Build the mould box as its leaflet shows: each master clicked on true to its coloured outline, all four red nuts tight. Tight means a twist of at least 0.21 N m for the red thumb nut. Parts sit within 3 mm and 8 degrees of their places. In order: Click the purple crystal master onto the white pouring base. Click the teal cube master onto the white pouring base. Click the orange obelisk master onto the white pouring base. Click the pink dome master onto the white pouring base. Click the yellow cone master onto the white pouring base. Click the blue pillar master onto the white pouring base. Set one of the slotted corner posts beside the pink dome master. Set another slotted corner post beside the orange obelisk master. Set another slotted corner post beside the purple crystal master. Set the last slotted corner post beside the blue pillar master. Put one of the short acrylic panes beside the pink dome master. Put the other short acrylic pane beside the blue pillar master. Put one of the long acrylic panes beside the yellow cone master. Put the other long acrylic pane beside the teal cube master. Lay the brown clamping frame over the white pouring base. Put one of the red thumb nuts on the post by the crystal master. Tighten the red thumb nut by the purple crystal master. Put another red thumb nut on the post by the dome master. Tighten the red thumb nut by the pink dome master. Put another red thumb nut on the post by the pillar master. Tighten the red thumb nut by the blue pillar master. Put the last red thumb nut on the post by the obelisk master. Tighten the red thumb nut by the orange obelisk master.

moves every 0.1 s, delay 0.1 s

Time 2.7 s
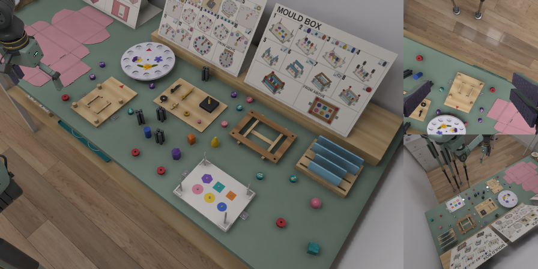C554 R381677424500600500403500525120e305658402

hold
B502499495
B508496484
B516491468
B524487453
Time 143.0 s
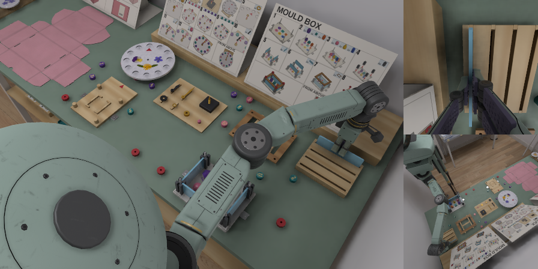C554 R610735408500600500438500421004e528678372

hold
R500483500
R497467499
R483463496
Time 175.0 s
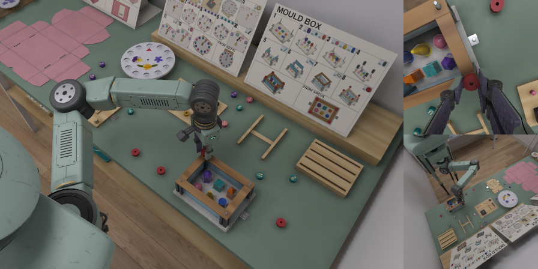C554 R500724399501600500459500591025e410677407

R499503501501518501500
hold
R500500500500501500500
hold
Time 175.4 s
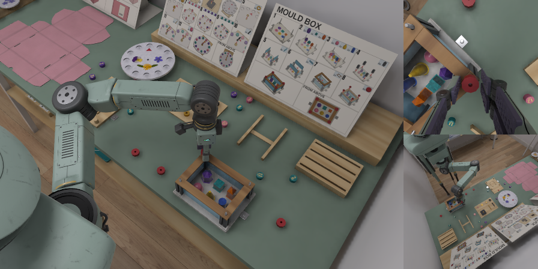C554 R499725399500600500488500599035e411679407

hold
R500500500500492500500
R501500500500482500500
R501500500500467500500
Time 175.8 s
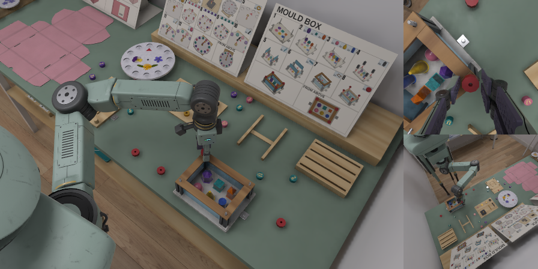C554 R499725399500600500480500598035e411678407

R501500500500454500500
R500500500500449500500
R499500500500448500500
R500500500500446500500
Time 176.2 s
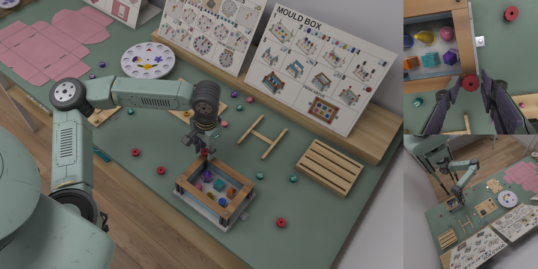C554 R500725399500600500424500565035e411674406

R500500500500447500500
R500500500500447499500
R500499500500448499500
R500500500500448500500e499480494
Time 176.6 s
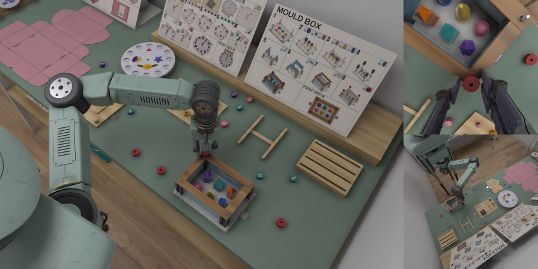C554 R500725399500600500400500491035e410669405

R500500500500448500500
R500500500500447500500
R500500500500447500500e500499500
R500500500500446500500e500503501
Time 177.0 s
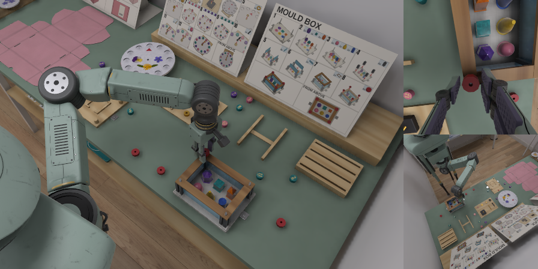C554 R500725399500600500435500424035e410660402

R500500500500446500500e499500500
R500500500500446500500e499503501
R500500500500447500500
R500500500500447500500e500504501
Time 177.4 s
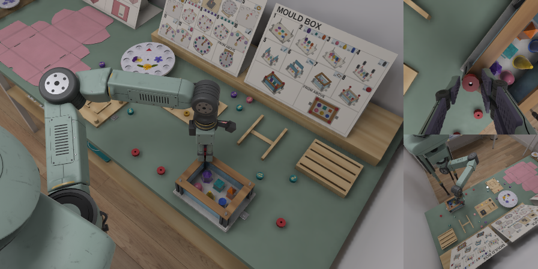C554 R500725399500600500509500400035e410662403

R500499500501447500500e499502501
R500500500500447500500e500497499
R500500500500446500500e500500500
R500500500500446500500
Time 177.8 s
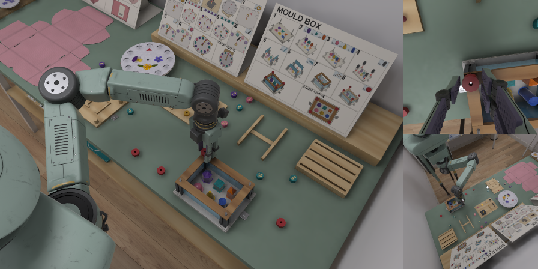C554 R500725399500600500577500436035e409661403

R500500500500448500500e500502501
R500500500500446500500e500505502
R500501500500446500500
R500500500500447500500e500501500
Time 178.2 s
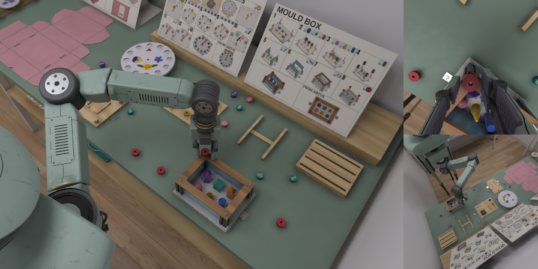C554 R500725399500600500600500510035e409662403

R500499499500448500500e500503501
R500500500500447500500
R500501500500451500500
R500500500500468500500
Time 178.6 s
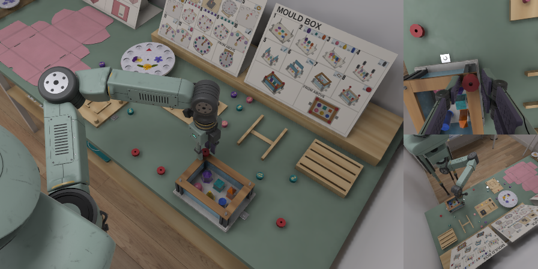C554 R500725399500600500565500576035e409660402

R500500500500488500500
hold
R500500500500500500465
hold
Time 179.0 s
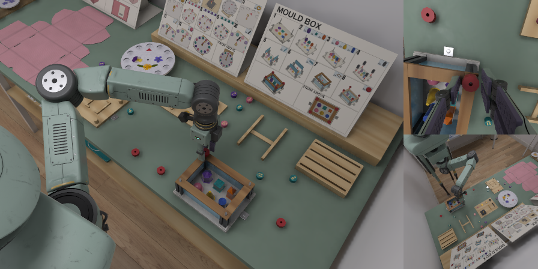C554 R500725399500600500549500587035e410657401

hold
hold
hold
hold
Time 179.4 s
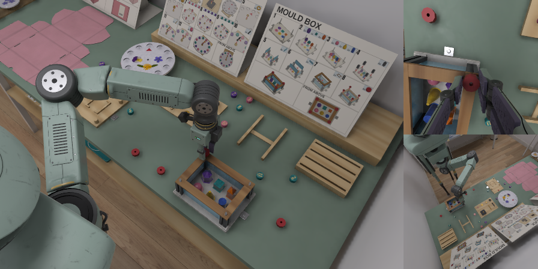C554 R500725399500600500549500587025e409657401

hold
hold
hold
hold
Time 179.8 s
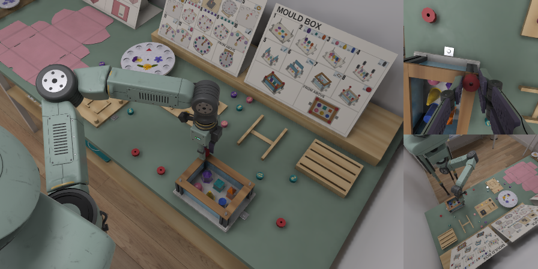C554 R500725399500600500549500587025e410657401

R500500501500524500500
R500500501500547500500
R500500501500556500500e500521507
R501500500500556500500
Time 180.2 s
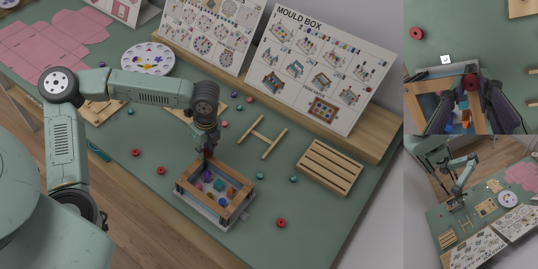C554 R500725399500600500581500558025e409660402

R501500500500556500500
R501500500500557500500
R501500500500558500500
R501500500500558500500
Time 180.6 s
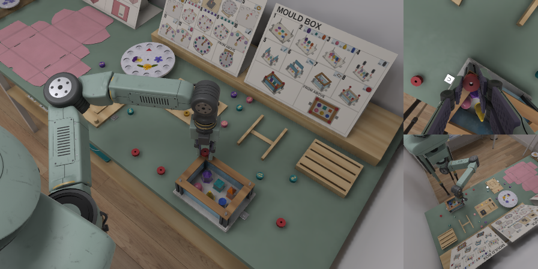C554 R499725399500600500598500479025e410668405

R501500500500557500500
R501499500500557500500e502516504
R501499500500557500500
R501499499500558500500
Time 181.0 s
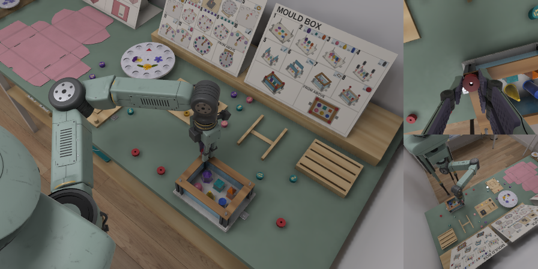C554 R499725399500600500551500414025e410674406

R501499499500558500500e501504501
R501499499500556500500e500495499
R500499499500557500500
R500499499500558500500
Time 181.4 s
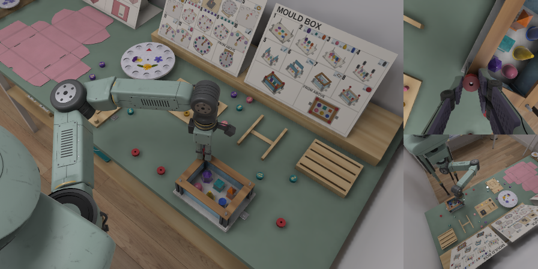C554 R500725399500600500470500405025e410676407

R500499499500557501500e501497500
R500499499500556501500e500492499
R500499499500556500500
R500499499500557501500e502504501
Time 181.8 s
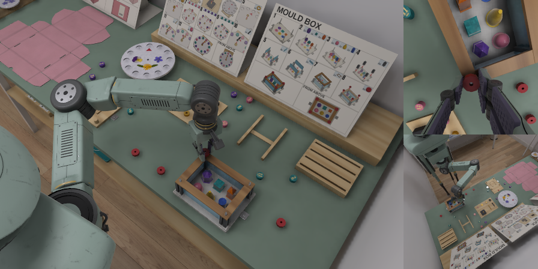C554 R500725399500600500409500459025e410676407

R500499499500557501500e500496500
R500499500500556501500
R499499500500557501500
R499499500500557501500e500499500
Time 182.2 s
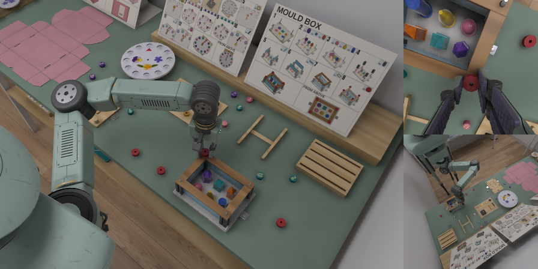C554 R500725399500600500409500541025e411677407

R499499500500555501500e499489498
R500499500500555500500
R500499500500545500500
R500499500500534500510
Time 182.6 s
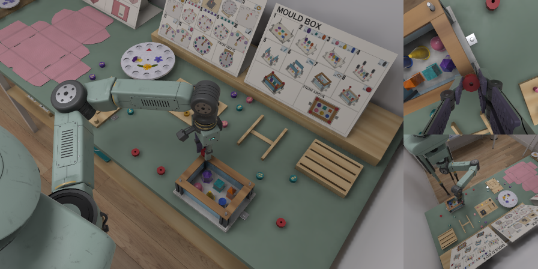C554 R500725399500600500465500594025e410677407

R500499500500518500500
hold
hold
hold
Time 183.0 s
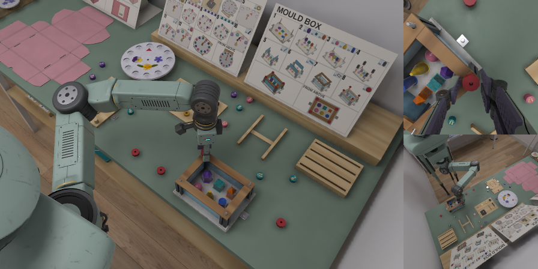C554 R500725399500600500487500599035e411679407

hold
R500500500500478500500
R500500500500456500500
R500500500500447500500
R500500500500446500500
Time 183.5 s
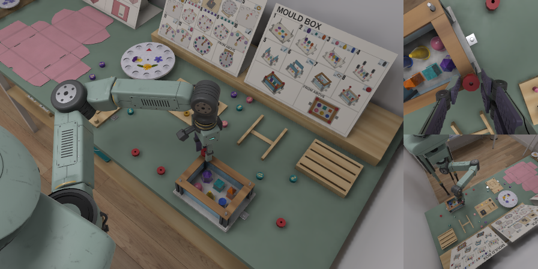C554 R500725399500600500449500586035e411677407

R500500501500445500500
R500500500500445500500
R499500500500445500500
R500500500500445500500
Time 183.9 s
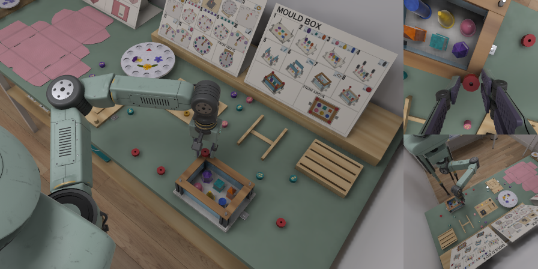C554 R500725399500600500402500521035e410671406

R500499500500446500500
R500500500500445500500
R500500500500445500500
R500500500500446500500
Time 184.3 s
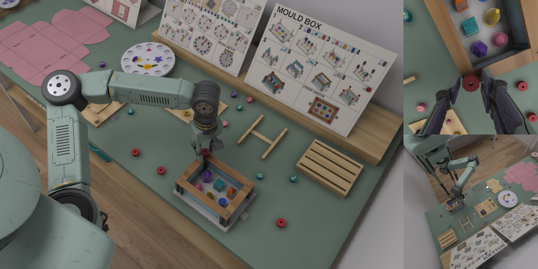C554 R500725399500600500417500443035e410665404

R500500501500447499500e499498499
R500500500500445499500
R500500500500446500500e500501500
R500499500500445500500e500503501
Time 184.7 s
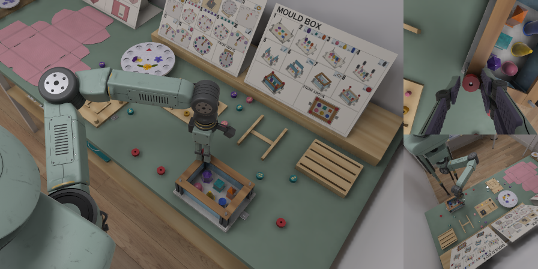C554 R500725399500600500483500402035e409661403

R500500500500445500500
R500500500500445500500e500502501
R500500499500447500500
R500500500500446500500e500497499
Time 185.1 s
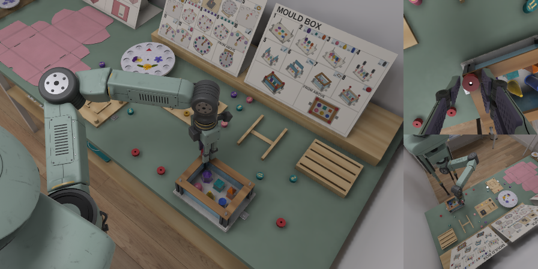C554 R500725399500600500559500419035e409661403

R500500500500445500500e500503501
R500500500500445500500
R500500500500445500500e500504501
R500499500500446500500e500503501
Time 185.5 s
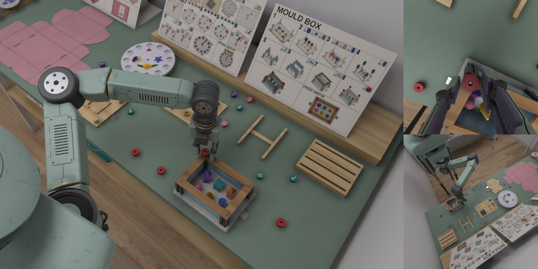C554 R500725399500600500599500487035e409661402

R500500500500445500500e501497499
R500500500500445500500e501500500
R500500500500446500500e500500500
R500500500500449500500
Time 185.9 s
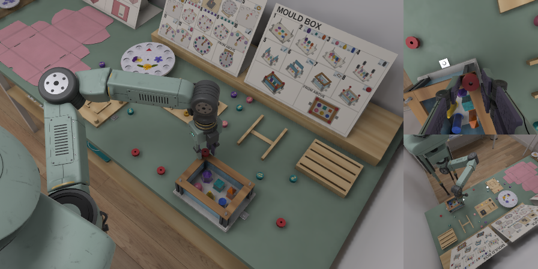C554 R500725399500600500578500563035e409661403

R500500500500468500500
R500500500500489500500
hold
R500500500500500500465
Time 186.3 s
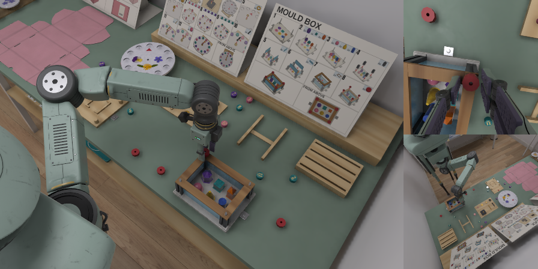C554 R500725399500600500548500588035e409658402

hold
hold
hold
hold
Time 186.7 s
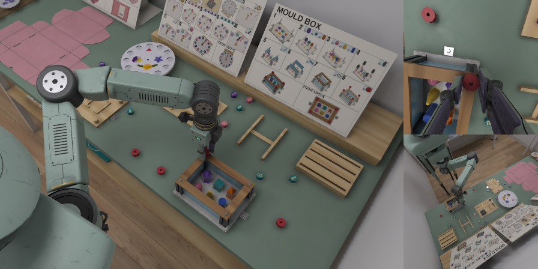C554 R500725399500600500548500588026e409658402

hold
hold
hold
hold
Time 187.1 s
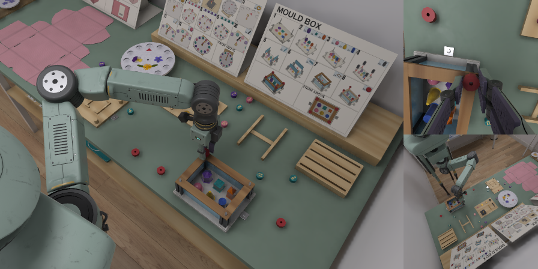C554 R500725399500600500548500588025e409658402

hold
R500500501500523500500
R500500501500546500500
R500500501500557500500
R500500501500556500500e501519506
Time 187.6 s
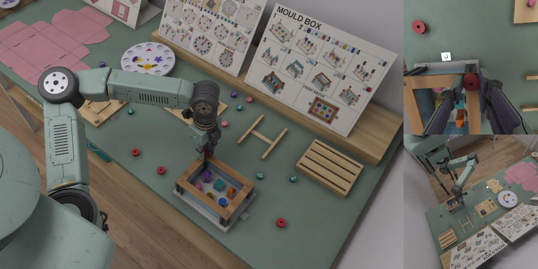C554 R500725399500600500574500567025e409661403

R500500501500557500500
R501500500500558500500
R501500500500557500500
R501500500500557500500
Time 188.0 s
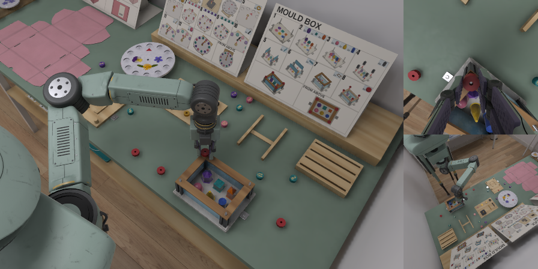C554 R499725399500600500600500490025e409669405

R501500500500558500500e503516504
R501500500500557500500
R501500500500556500500
R501500500500557500500
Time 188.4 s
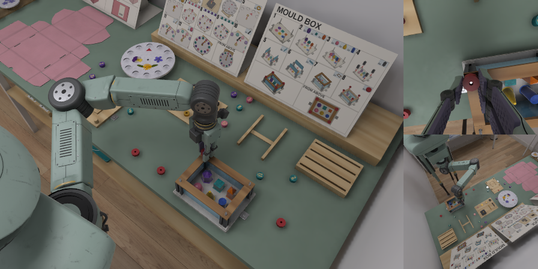C554 R499725399500600500559500420025e410675406

R501500500500557500500e501499500
R501499499500556500500
R501499499500558500500
R501499499500557500500e502504501
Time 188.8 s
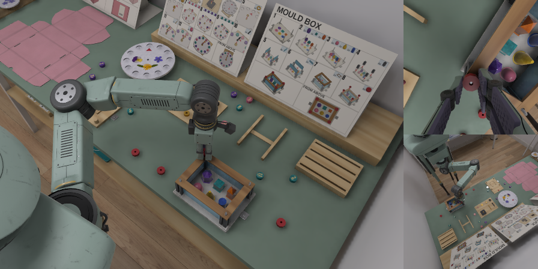C554 R500725399500600500480500402025e410677407

R500499499500556500500e500493499
R500499499500556500500
R500499499500557500500
R500499499500557500500e500499500
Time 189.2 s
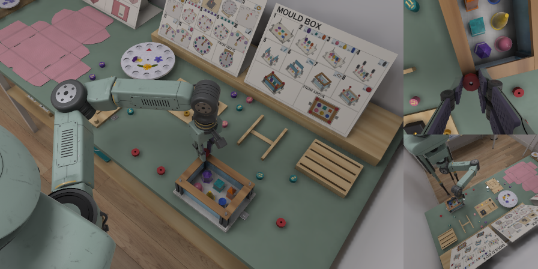C554 R500725399500600500414500450025e411677407

R500499499500558500500e499490498
R500499499500556500500
R500499499500556500500
R499499500500557500500e499496499
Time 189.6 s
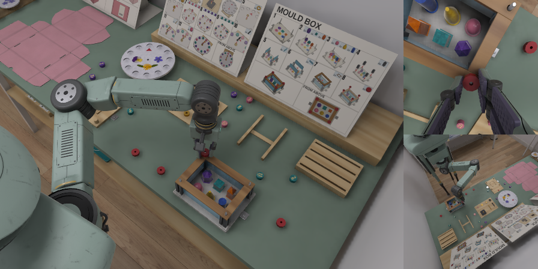C554 R500725399500600500405500530025e411677407

R499499500500557500500
R499499500500554500500
R500499500500545500500
R500499500500532500510
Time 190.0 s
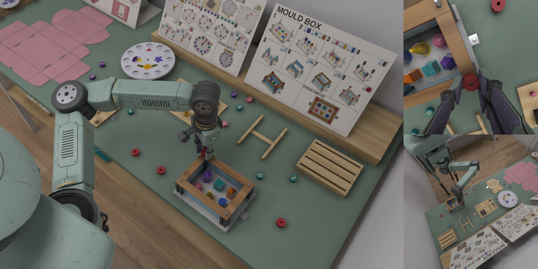C554 R500725399500600500459500591025e411678407

R500499500500518500500
R500499500500506500500
hold
hold
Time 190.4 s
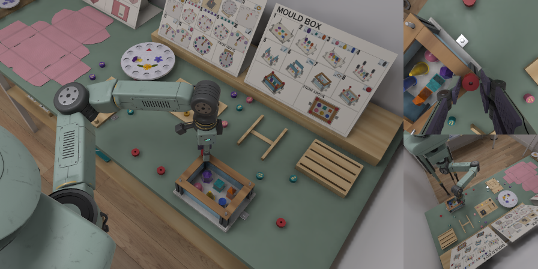C554 R500725399500600500488500599035e411680407

hold
R500500500500477500500
R499500500500455500500
R499500500500446500500
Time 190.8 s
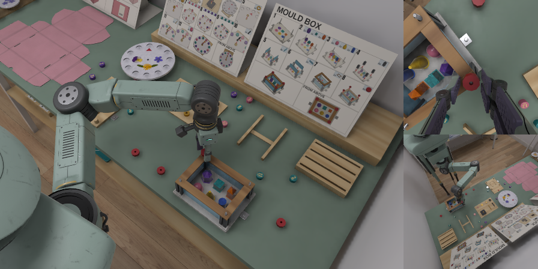C554 R500725399500600500466500594035e411679407

R500500500500445500500
R500500500500445500500
R500500500500446500500
R500500500500445500500
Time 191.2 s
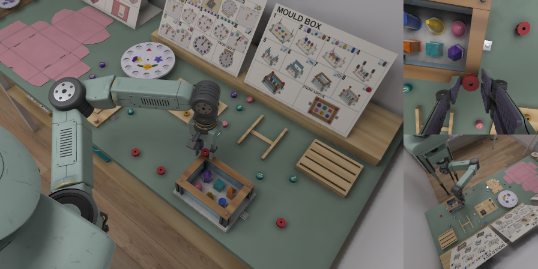C554 R500725399500600500409500541035e410674406

R500500501500445500500e498483496
R500500500500445500500
R500499500500446499500
R500500500500445499500
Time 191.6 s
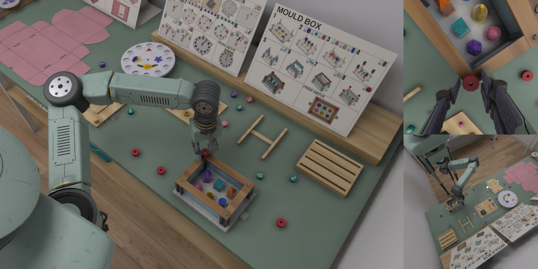C554 R500725399500600500408500462035e410667405

R500500500500446500500
R500500500500446500500e501492497
R500499500500447500500e500498499
R500500500500447500500e500499500
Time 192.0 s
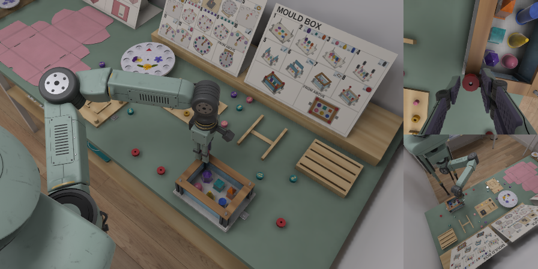C554 R500725399500600500464500407035e410661403

R500500500500445500500e500503501
R500500500500445500500
R500500500500445500500e500501500
R500499500501446500500e500503501
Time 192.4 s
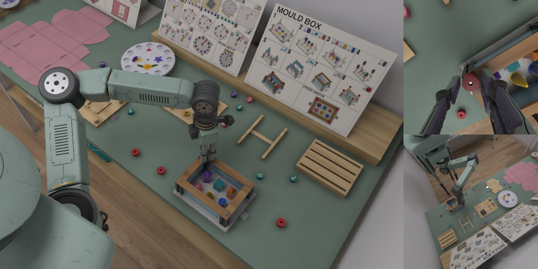C554 R500725399500600500542500409035e409661402

R500500500500446500500
R500500500500445500500e500502501
R500500500500445500500
R500501500500446500500e500497499
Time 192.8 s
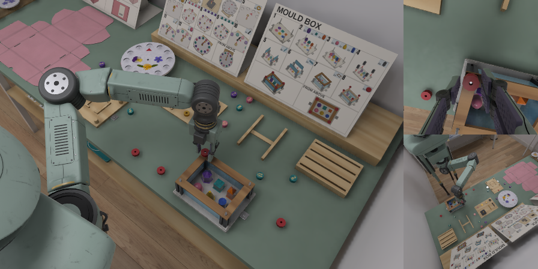C554 R500725399500600500594500467035e409661403

R500500500500445500500e500503501
R500500500500446500500
R500500500500446500500e500503501
R500500500500446500500e500503501
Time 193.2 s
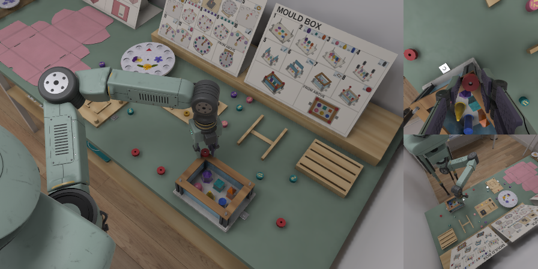C554 R500725399500600500589500546035e409661402

R500500500500449500500
R500500500500468500500
hold
R500500500500498500500
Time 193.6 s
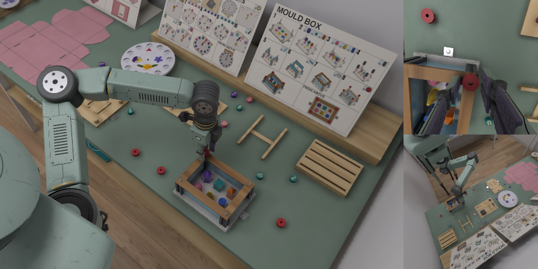C554 R500725399500600500549500587035e409659402

R500500500500500500465
hold
hold
hold
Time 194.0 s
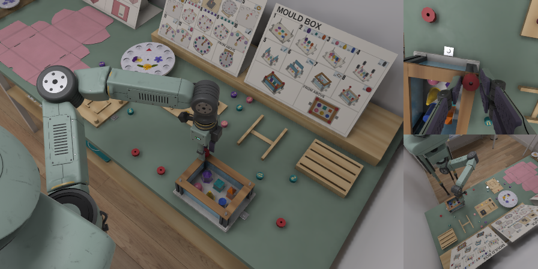C554 R500725399500600500548500588028e409659402

hold
hold
hold
hold
